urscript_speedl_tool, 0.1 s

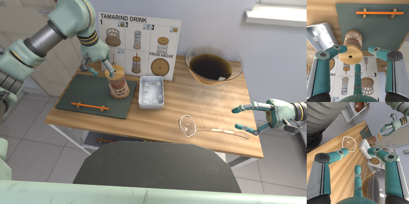R 299 463 254, -92 38 12, -7 -46 89, 55, tips 0 -35 147, 31 18 147, -31 18 147. L -204 434 454, 2 99 12, -94 6 -35, 60, tips 0 38 146, 33 -19 146, -33 -19 147. Base. Head 3 56. Camera 629, 0 83 56, 100 0 0

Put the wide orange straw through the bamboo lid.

speedl(in_tool([0.000, 0.000, 0.000, 0.00, 0.00, 0.00]), a=5) # right
rq_move(157) # right
set_thumb([0.000, 0.000, 0.000]) # right
set_index([0.000, 0.000, 0.000]) # right
set_middle([0.000, 0.000, 0.000]) # right
speedl(in_tool([0.118, 0.187, 0.090, 0.22, -0.41, 0.04]), a=5) # left
rq_move(184) # left
set_thumb([0.000, -0.042, 0.000]) # left
set_index([-0.030, 0.018, 0.000]) # left
set_middle([0.030, 0.018, 0.000]) # left
set_base([0.000, 0.000, 0.00])
set_head([0.00, 0.00])
